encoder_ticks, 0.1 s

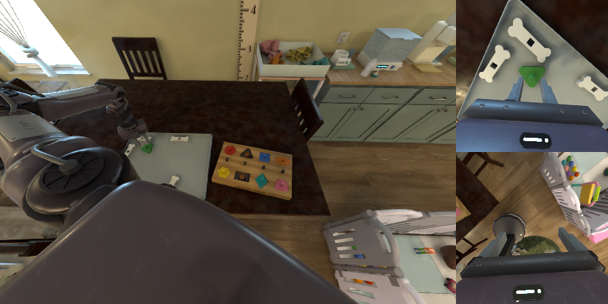R joints -15 131 8 107 -66 34 123, 430 -408 301, 0 0 -100, 0 -100 0, 110. L joints 81 98 -109 72 -63 10 -50, 265 675 58, 0 0 -100, 89 -45 0, 34. Torso joints 883. Base. Head 35 55. Camera 113 42 668, 47 33 -82, 57 -82 0
1876,3540,2144,3266,1293,2438,3450,110,2970,3157,804,2868,1331,2159,1477,34,883,0,0,2048,2443,2674

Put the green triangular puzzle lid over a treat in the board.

1875,3540,2145,3266,1293,2438,3451,110,2967,3154,799,2866,1338,2161,1481,34,883,0,0,2048,2441,2674
